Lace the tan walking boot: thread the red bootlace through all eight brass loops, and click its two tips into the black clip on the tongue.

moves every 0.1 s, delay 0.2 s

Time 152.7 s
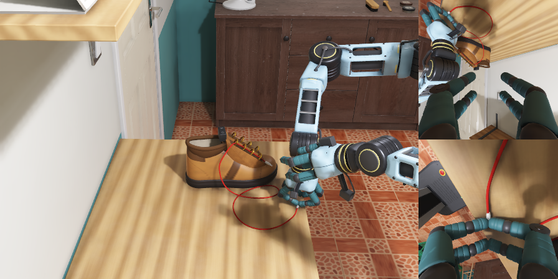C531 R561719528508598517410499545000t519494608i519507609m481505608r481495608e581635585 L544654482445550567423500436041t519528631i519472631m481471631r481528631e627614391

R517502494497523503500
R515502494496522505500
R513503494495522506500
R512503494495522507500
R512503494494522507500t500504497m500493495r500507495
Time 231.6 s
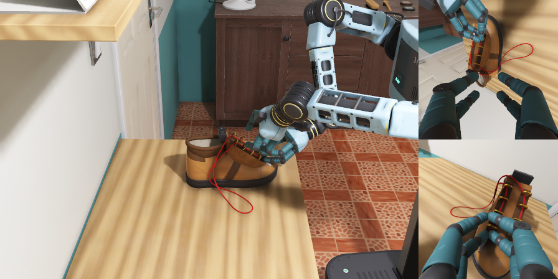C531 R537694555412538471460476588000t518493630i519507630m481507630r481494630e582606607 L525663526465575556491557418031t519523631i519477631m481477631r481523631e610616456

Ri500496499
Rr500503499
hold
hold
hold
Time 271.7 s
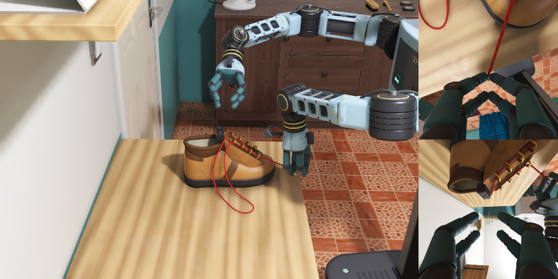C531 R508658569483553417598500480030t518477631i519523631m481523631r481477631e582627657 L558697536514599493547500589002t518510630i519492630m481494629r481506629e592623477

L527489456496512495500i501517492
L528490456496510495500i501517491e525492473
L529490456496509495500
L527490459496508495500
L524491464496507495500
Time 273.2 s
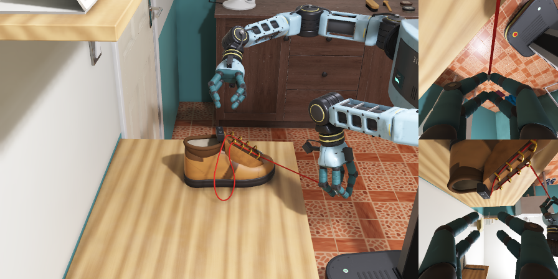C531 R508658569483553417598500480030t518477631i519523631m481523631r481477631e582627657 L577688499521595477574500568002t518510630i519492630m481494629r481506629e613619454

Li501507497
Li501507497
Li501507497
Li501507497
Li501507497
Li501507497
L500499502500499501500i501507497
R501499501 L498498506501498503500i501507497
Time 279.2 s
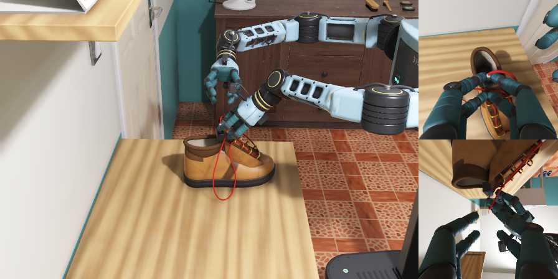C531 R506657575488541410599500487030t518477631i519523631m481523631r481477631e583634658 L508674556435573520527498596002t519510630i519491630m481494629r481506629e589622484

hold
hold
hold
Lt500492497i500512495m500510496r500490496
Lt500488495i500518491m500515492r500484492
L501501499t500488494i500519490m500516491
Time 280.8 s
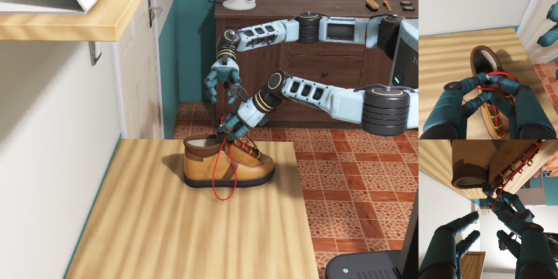C531 R506657575488541409599500487030t518477631i519523631m481523631r481477631e583634657 L508675556435573520527497596000t518508629i519492630m481495629r481505629e589623484

L501502499t500476485
L500503499
L500504500
L500505500
hold
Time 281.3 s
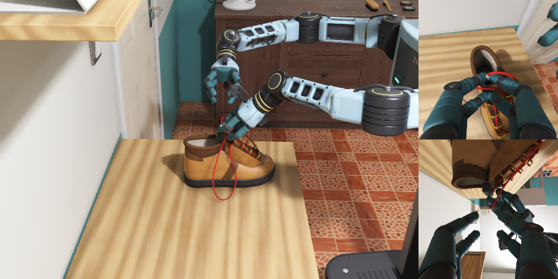C531 R506657575488541409599500487030t518477631i519523631m481523631r481477631e583634657 L508676556435573520527497596000t519508629i519492630m481495629r481505629e589623483

L500505499
L500505500
hold
L501504500
hold
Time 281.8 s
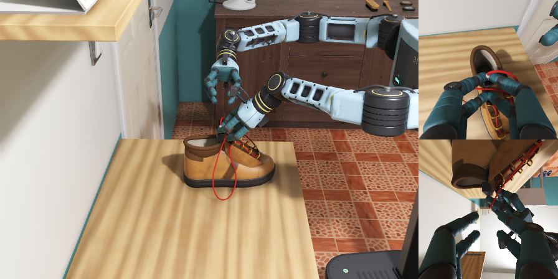C531 R506657575488541410599500487030t518477631i519523631m481523631r481477631e583634657 L508676556434573520527497596000t519508629i519492630m481495629r481505629e589623484

hold
hold
L501505500
L501506500
hold
L501507500
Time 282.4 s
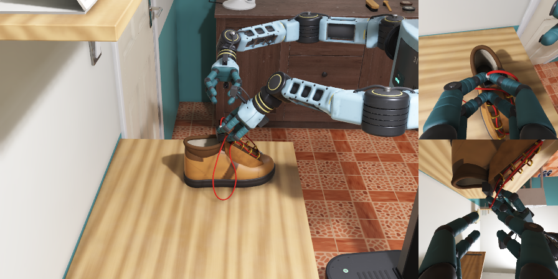C531 R506657575488541410599500487030t518477631i519523631m481523631r481477631e583634657 L508676556434573520527497596000t519508629i519492630m481495629r481505629e589623484

hold
hold
hold
hold
hold
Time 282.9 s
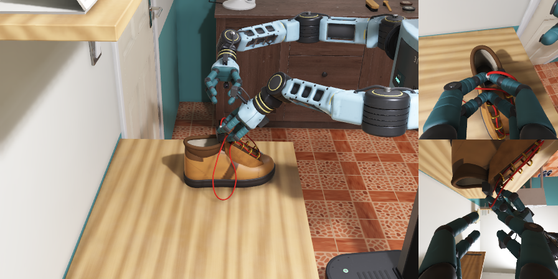C531 R506657575488541410599500487030t518477631i519523631m481523631r481477631e583634657 L508676556434572520527498596000t519508629i519492630m481495629r481505629e589624484

hold
hold
hold
hold
hold
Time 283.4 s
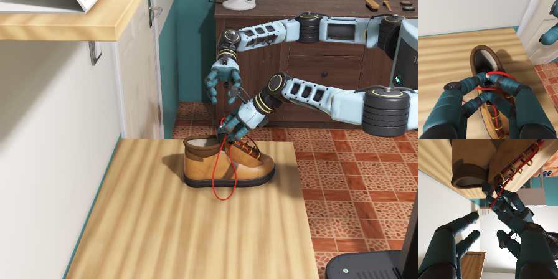C531 R506657575488541410599500487030t518477631i519523631m481523631r481477631e583634657 L508676556434572520527498596000t519508629i519492630m481495629r481505629e589624484

L501504500
L501501499t499482491i500531479m500527481r500473481
Lt500494497i500512494m500510495r500490495
L501501499t500501500i500499500m500499500r500501500
Lt500502500i500497500m500498500r500502500
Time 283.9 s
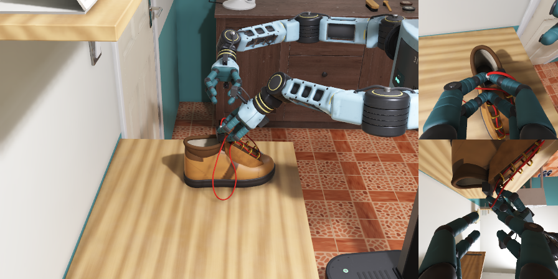C531 R506657575488541410599500487030t518477631i519523631m481523631r481477631e583634657 L508676556434572520527498596000t519508629i519492630m481495629r481505629e589623484

Li500498500
hold
L501500500
L501497500
L500494500
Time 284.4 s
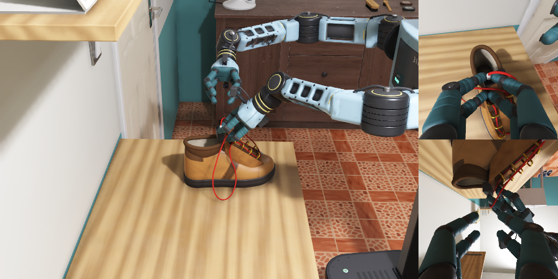C531 R506657576488541410599500487030t518477631i519523631m481523631r481477631e583634657 L508676556435573520527497596005t519511630i519490629m481492629r481507629e589623483

L499490500i500499501
L499489500t500499499i500499500e500494502
Li500500499e500494502
L501496500i500501500
Li500501500
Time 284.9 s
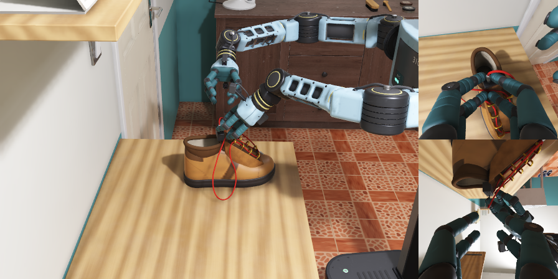C531 R506657575488541410599500487030t518477631i519523631m481523631r481477631e583634658 L507674556435573520527497596006t519511629i519489630m481492629r481507629e589622484

hold
hold
hold
hold
hold
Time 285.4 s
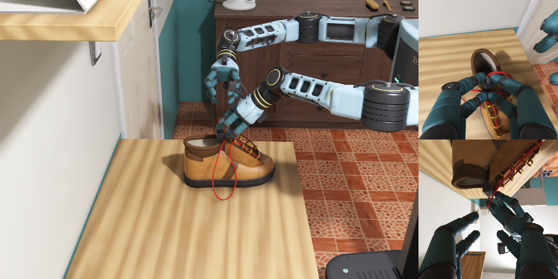C531 R506657576488541409599500487030t518477631i519523631m481523631r481477631e583634657 L507673556435573520527498596005t519510629i519489630m481492629r481507629e589621484

hold
L501499499t500504502m500498501r500502501
L500499500t500500501i500506498m500503499r500497499
Lt500497499i500510496m500508497r500492497
L500499500t500500501i500497501m500495501r500505501
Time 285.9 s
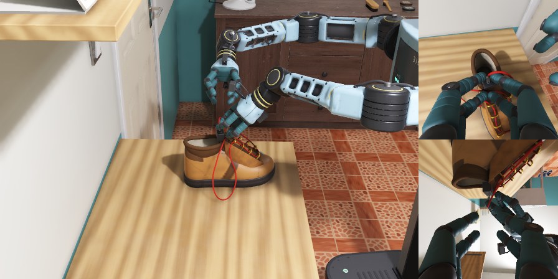C531 R506657576488541410599500487030t518477631i519523631m481523631r481477631e583634657 L507673556435573520527498596006t519511629i519489630m481492629r481508629e589621484

Lm500494502r500506502
Lt500503502m500501502r500499502
Lt500503501i500498501m500502501r500497501
Lm500504500r500496500
Lm500505500r500495500
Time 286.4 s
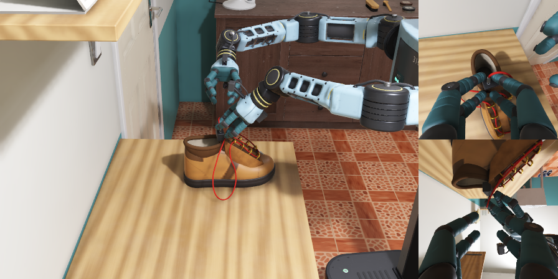C531 R506657576488541410599500487030t518477631i519523631m481523631r481477631e583634657 L507673556435573520527497596008t519513631i519488631m481490631r481510631e589621484

Lr500495500
Lm500505500r500495500
Lm500506499r500494499
Lt500493498i500509497m500511495r500489495
Lt500482492i500525487m500527484r500473483
Lt500495500i500504501m500506499r500494499
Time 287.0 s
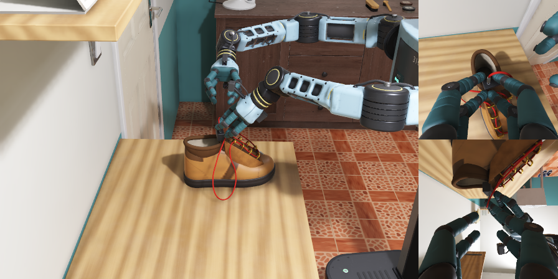C531 R506657575488541409599500487030t518477631i519523631m481523631r481477631e583634657 L507673556435573520527498596011t519515631i519488631m481493632r481506633e589621484

Lt500496499i500506498m500513494r500487494
Lt499485492i500521487m500528482r500472482
Lt499475484i500535473m500541467r500459467
Lt500474483i500537471m500543463r500458463
Lt500474484i500536471r500458463
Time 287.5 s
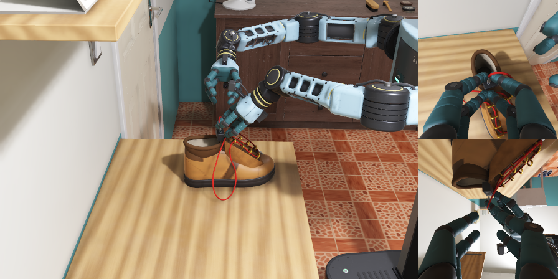C531 R506657575488541410599500487030t518477631i519523631m481523631r481477631e583634657 L507673556435573520527498596000t519509630i519493630m481494633r481505632e589621484

Li500536471m500543462
hold
L502501500
L503501500
L504502500
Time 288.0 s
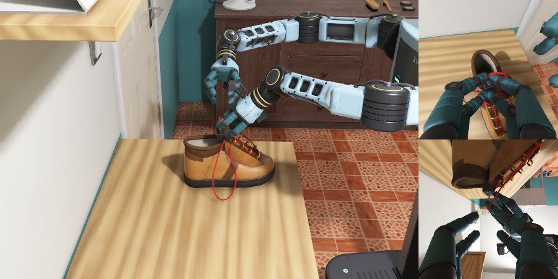C531 R506657575488541410599500487030t518477631i519523631m481523631r481477631e583634657 L507672556435573520527498596000t519507629i519494629m481495632r481504632e589621484

L504503500
L503505500
L502506500
L501507500
L501508500
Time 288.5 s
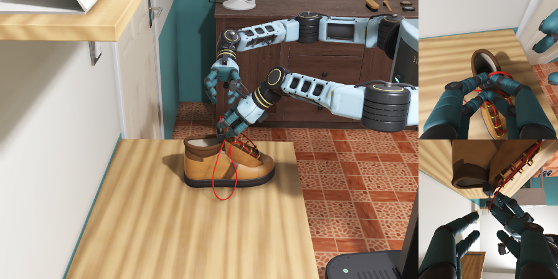C531 R506657575488541410599500487030t518477631i519523631m481523631r481477631e583634657 L508673556434573520527498596000t519507629i519494629m481495632r481504632e589621484

L501508500
L501508500
hold
Lt499479486i500533473m500543463
hold
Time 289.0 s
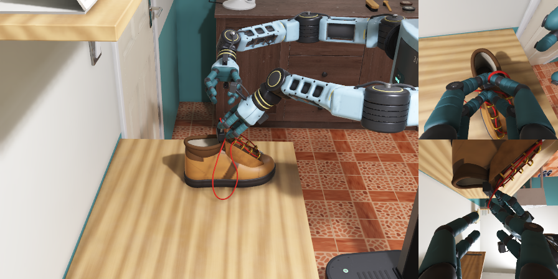C531 R506657575488541410599500487030t518477631i519523631m481523631r481477631e583634657 L508674556434573520527497596000t520504628i519497628m481495632r481504632e589621484

hold
L501506499
hold
hold
hold
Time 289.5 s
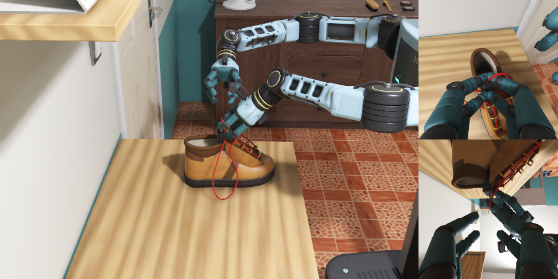C531 R506657576488541409599500487030t518477631i519523631m481523631r481477631e583634657 L508674556435573520527497596000t520504627i519497628m481495632r481504632e589621484

hold
hold
hold
hold
hold
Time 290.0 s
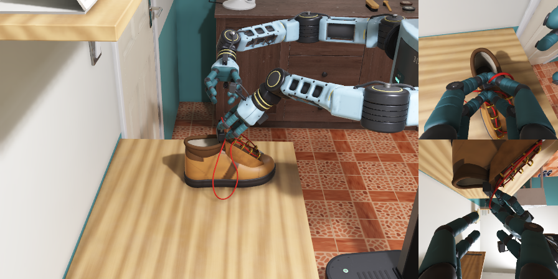C531 R506657576488541409599500487030t518477631i519523631m481523631r481477631e583634657 L508674556435573520527497596000t520505628i519496629m481495632r481504632e589622484

hold
hold
hold
Lt498480487
hold
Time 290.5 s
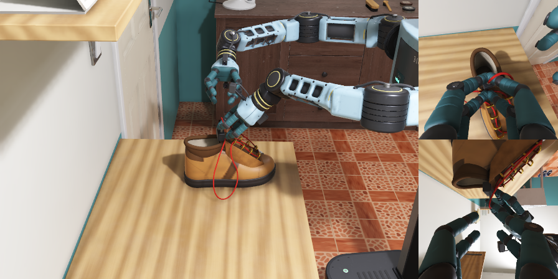C531 R506657576488541409599500487030t518477631i519523631m481523631r481477631e583634657 L508674556435573520527497596000t520504627i519496629m481495632r481504632e589622484

hold
hold
Li500535471
hold
hold
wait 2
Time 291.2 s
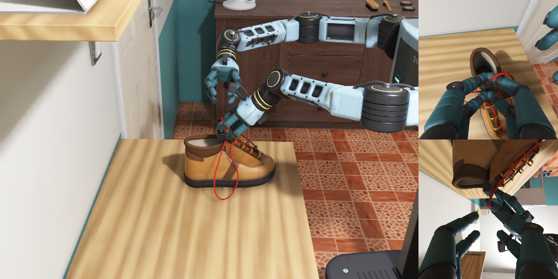C531 R506657576488541409599500487030t518477631i519523631m481523631r481477631e583634657 L508674556435573520527497596000t520504627i519495630m481495632r481504632e589622484

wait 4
L502501498
L502498498t499480487m500542464
L502497498t499486492i500527480m500533475r500467475
Lt499499500i500508495m500511492r500490492
Lt499509504i500493501m500493499r500508499
Lt499511504i500490502m500491500r500509499
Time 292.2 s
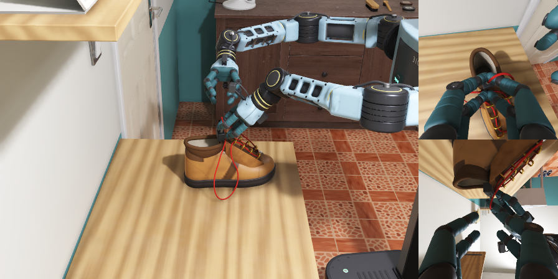C531 R506658576488541409599500487030t518477631i519523631m481523631r481477631e583634657 L508674556435574520527497596000t520504627i519495630m481495632r481504632e589621484

Lt499510503i500490502m500492500
L501499499t499504501i500493501
Lt500501500i500498500
Lt500499500m500499500
hold
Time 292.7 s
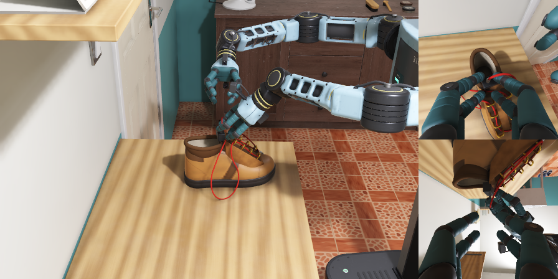C531 R506657575488541410599500487030t518477631i519523631m481523631r481477631e583634658 L508674556435573520527498596013t518515631i519486631m481487631r481514631e589621484

hold
hold
hold
hold
hold
hold
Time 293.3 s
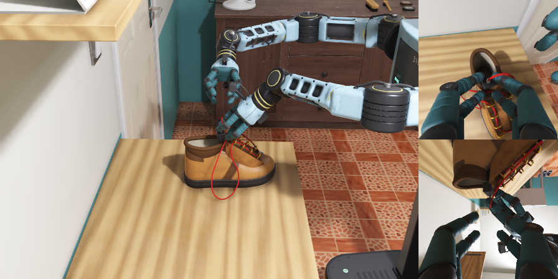C531 R506657575488541409599500487030t518477631i519523631m481523631r481477631e583634657 L508674556435573520527497596012t519514631i519486631m481486631r481514631e589621484

L504500499t500497499i500503499m500503499r500496499
L505501498t500494498i500508497m500508497r500491497
L505501498t500498499i500502499m500502499r500497499
Lt500501501i500499501m500498501r500502501
Lt500503501
Lt500502501
